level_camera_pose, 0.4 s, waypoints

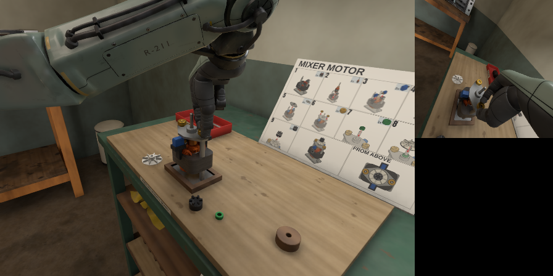R -4 190 446, 0 100 0, -22 0 97, 4, tips 20 40 148, 22 73 150, 8 54 76, -13 51 67. Camera 350, 1 43 90, 100 -2 0
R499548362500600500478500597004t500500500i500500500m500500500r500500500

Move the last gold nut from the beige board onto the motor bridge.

R499548362500600500491500600000t504516495i501485495
